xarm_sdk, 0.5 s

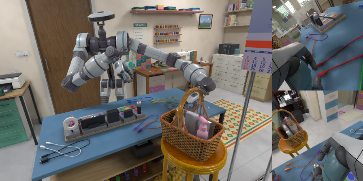R 563 313 272, -6 66 -75, 96 -17 -23, 9, tips 24 37 133, 26 79 135, 9 54 93. L 574 706 18, 6 -12 -99, -46 88 -14, 9, tips 24 -37 133, 26 -79 135, 9 -54 93. Base. Camera 1573 432 576, -93 -9 -35, -8 100 -4
right.set_servo_cartesian([563.2, 313.0, 271.8, -163.1, -38.5, 68.9])
right.set_gripper_position(67)
right.move_thumb(24.3, 37.0, 133.1)
right.move_index(26.2, 79.4, 135.0)
right.move_middle(8.8, 54.2, 92.8)
left.set_servo_cartesian([574.1, 705.7, 18.2, -172.2, -0.3, -152.6])
left.set_gripper_position(64)
left.move_thumb(24.0, -37.4, 133.3)
left.move_index(26.1, -79.3, 135.4)
left.move_middle(8.8, -54.4, 92.6)
base.move(0.0, 0.0, 0.0)

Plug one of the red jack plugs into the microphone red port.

right.set_servo_cartesian([563.1, 313.1, 272.0, -163.1, -38.5, 68.9])
right.set_gripper_position(66)
right.move_thumb(24.1, 37.5, 132.6)
right.move_index(26.2, 79.4, 134.8)
right.move_middle(8.8, 54.2, 92.9)
left.set_servo_cartesian([578.5, 699.8, 12.5, -172.7, 0.1, -152.7])
left.set_gripper_position(65)
left.move_thumb(24.2, -37.0, 133.3)
left.move_index(26.1, -79.3, 135.3)
left.move_middle(8.5, -54.3, 92.2)
base.move(0.1, -0.1, 0.0)
